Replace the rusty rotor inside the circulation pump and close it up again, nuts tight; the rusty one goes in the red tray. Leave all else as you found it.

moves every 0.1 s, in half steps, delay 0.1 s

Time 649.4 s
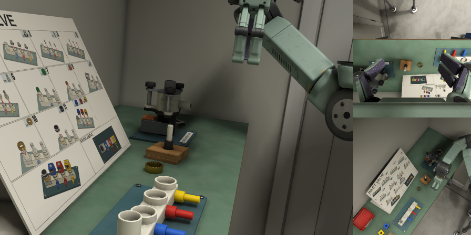C513 R536509430500600500478500402120e554484510

hold
B500501500
B501505500
B501511500
B502517500
B503522500
B504526500
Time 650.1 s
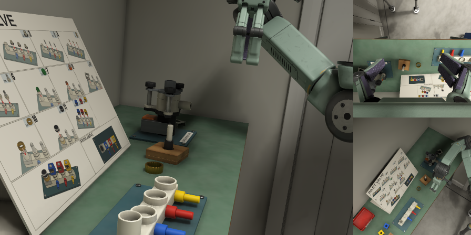C513 R535509425500600500478500402120e552484504

B504531500
B504534500
B505538499
B505540499
B505542500
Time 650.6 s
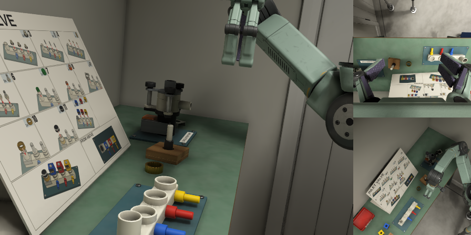C513 R528509408500600500478500402120e546484487

B505543500
B506543500
B506544499
B505542500
B505540500
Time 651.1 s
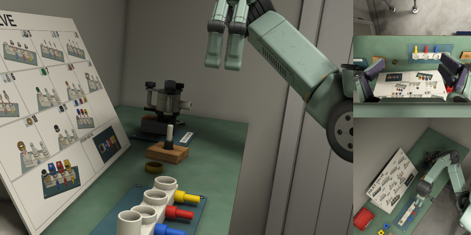C513 R520509386500600500478500403120e538484465

B505538500
B505536500
B504531500
B503527500
B503523499
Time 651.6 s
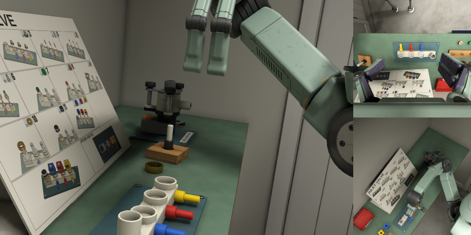C513 R514509369500600500478500403120e532484448

B502519500
B502513500
B501508500
hold
hold
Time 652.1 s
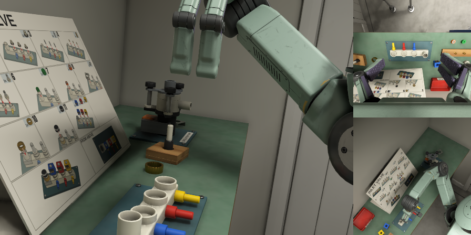C513 R511509361500600500478500403120e529484442

hold
hold
hold
R502500528500510500460
R502502560500520500500
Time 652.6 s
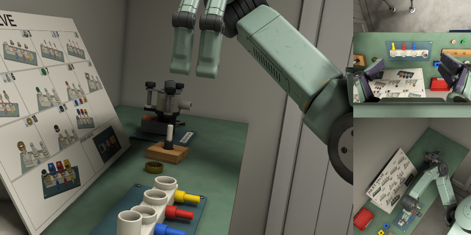C513 R511509364500600500475500403119e531484444

R502504589500530500500
R502504601500536500500
R503504609500540500500e586526563
R503504611500538500500e610506553
R505504610502538500500e613502543
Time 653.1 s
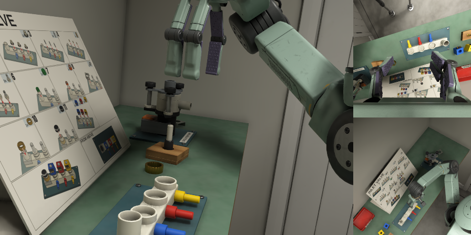C513 R512510390500600499446499416080e551491460

R503504611502540500500e617496530
R503504611502540500500e604502522
R503504609502538500500e596498511
R503504609502536500500e589496504
R503504607502538500500e575502502
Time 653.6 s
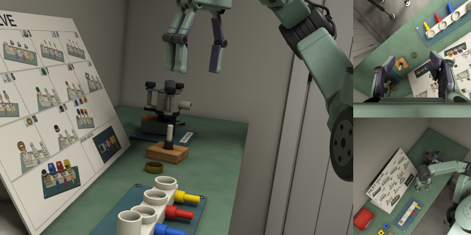C513 R512511419500600499420500440080e578491466

R503506607502538500500e555512504
R503506611502538500500e545514504
R503506609502538500500e540508500
R503506609502538500500e536506499
R501506611502538500500e528504498
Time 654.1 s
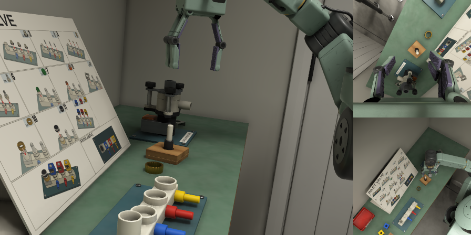C513 R513513447500600500404500471080e591494466

R497506609500538500500e516502498
R483508605502538500500
R468508599502538502500
R449508586502536502500
R439508571502532500500
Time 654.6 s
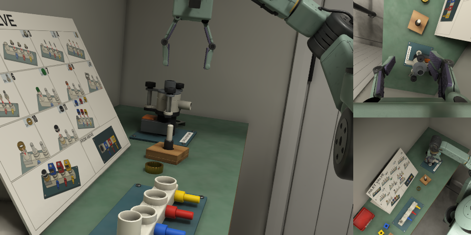C513 R508515475500600499400500506080e588494466

R446510544504524499500
R461508526504516501500
R479504509502508502500
hold
hold
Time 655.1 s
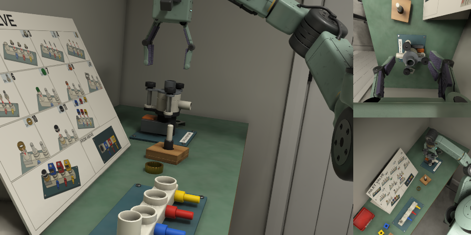C513 R499516481500600500402500519080e580493466

hold
R503512494500510500460
R508526487500522500460
R513530480500530500460
R515528478500532502460
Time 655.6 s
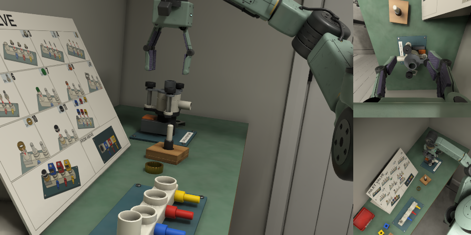C513 R501521479500600500405500532067e583494467

R512532482500530502500
R507536489500530500500
R503534494498526500500
R502526498498518500500
R500514500500510500500
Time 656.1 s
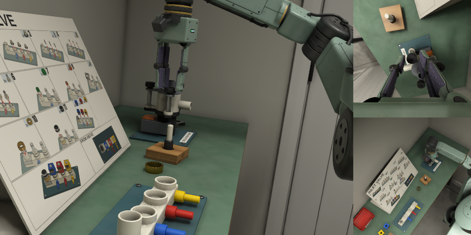C513 R503529476500600500416500554035e588497468

R498504500500504500500
hold
R500500500
R500500500500500500483
hold
hold
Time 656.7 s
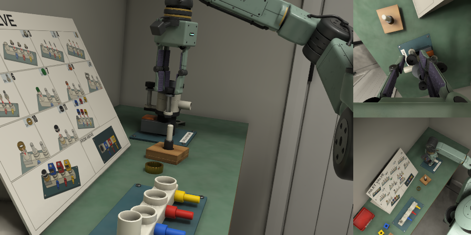C513 R503529476500600500417500556032e588497468

R502500500
R500500500500492500500
R500500500500458500500
R498500500500420500500
R498500500500400500490e496504503
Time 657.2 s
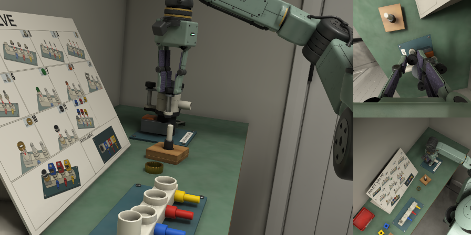C513 R503529476500600500407500537024e588499469

R498500500500400500500e502494498
R498500500500400500500e500500500
R498500500500398500506e502500500
R498500500500398500500
R498500500500398500500e497510505
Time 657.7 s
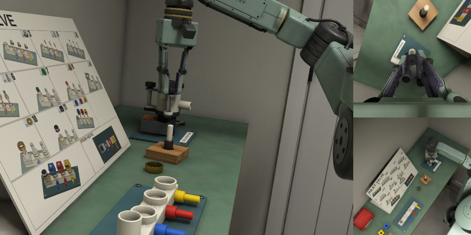C513 R503529476500600500414500448024e588499469

R498500500500398500500e502496498
R498500500500412500510
R498500500500486500508
R498500500500566500500e509476489
R500498500500606500500
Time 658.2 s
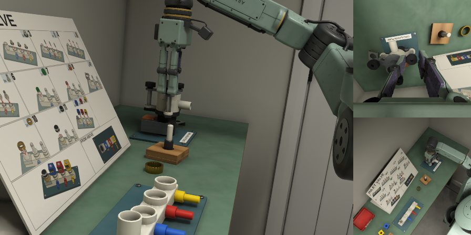C513 R503529476500600500451500413032e588498468

R502498500500616502500e507482493
R500500500500614502500e504498499
R500502500500616500500e502498500
R500500500500614500500e500498498
R500500500500596500489e500504502
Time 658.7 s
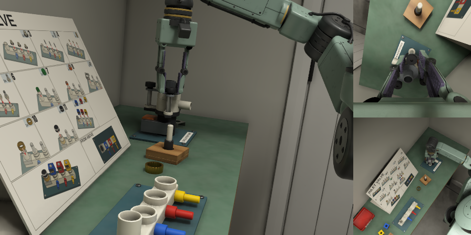C513 R503529476500600500400500498032e589495467

R500500500500520500500
R500500500500440500500
R500500500500394500500e495522509
R498500500500388500500e498508502
R498500500500386500500e498506502
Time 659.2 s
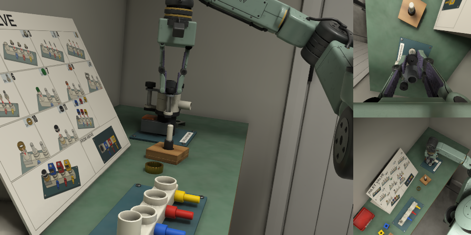C513 R503529476500600500403500475025e588499468

R498500500500386500496e500498500
R498500500500384500500
R498500500500400500510
R498500500500474500507e498502500
R498500498500560500500
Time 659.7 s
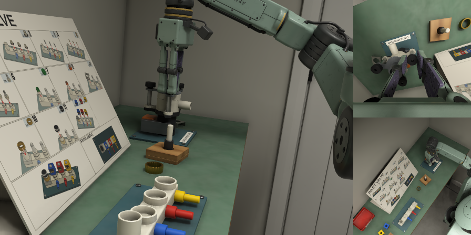C513 R503529476500600500461500408027e587501469

R500500500500604500500
R500500500500614502500
R500500502500614502500e507486493
R500500500500614500500e502496498
R500500500498614500500e498500500
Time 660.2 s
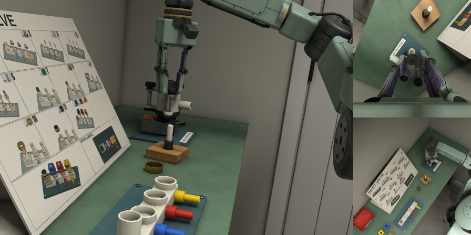C513 R503529476500600500403500477032e589495467

R500500500500598500490e500500500
R500500500500520500500
R500500498500438500500
R500500500500396500500e493526511
R498500500500384500500e498506502
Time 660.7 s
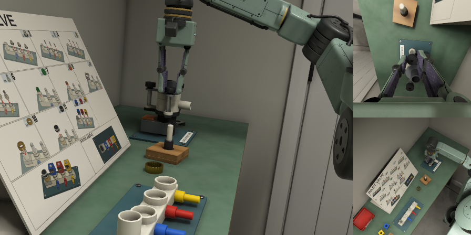C513 R503529476500600500400500496025e588499469

R498500500500386500495e500500500
R498500500500386500500e502494498
R498500500500384500500
R498500500500400500510
R498500500500476500507e500502500
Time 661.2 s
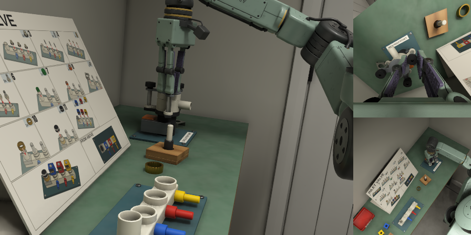C513 R503529476500600500452500413025e587501469

R500500500500560500500
R502498500500604500500
R500500500500614500500
R500500500500616500500e505488495
R500500500500614502500e502498500
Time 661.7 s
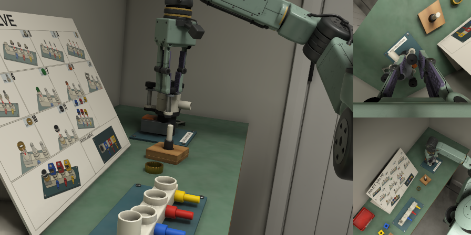C513 R503529476500600500410500457032e588495467

R500500500500614502500e502500500
R500500500500598500490e502500500
R500500500500522500500
R500500500500438500500
R498500500500396500500e493526511
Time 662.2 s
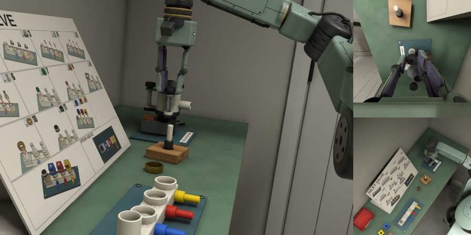C513 R503529476500600500401500516025e588497468

R498500500500386500500e496506503
R498500500500384500500
R498500500500386500496e500496498
R498500500500386500500
R498500500500402500510e497512505
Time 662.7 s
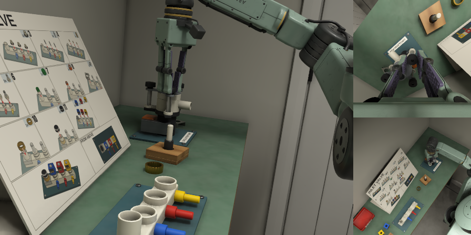C513 R503529476500600500435500424024e588499469

R498500498500476500507
R500500498500562500500
R502500500500606500500
R500500502500612500500
R500500500500612500500e505486493
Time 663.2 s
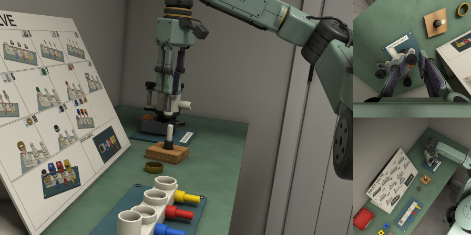C513 R503529476500600500420500440032e588495467

R500500500500612502500e502504502
R500500500500614502500e500504502
R500500500500600500490e498506502
R500500500500522500500
R500500500500438500500
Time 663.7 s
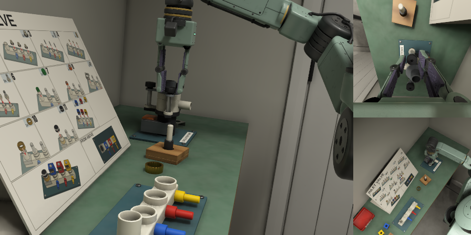C513 R503529476500600501404500528030e588497468

R500500500500394500500e497510505
R498500500500388500500
R498500500500386500500e500498500
R498500500500386500495e500498500
R498500500500384500500
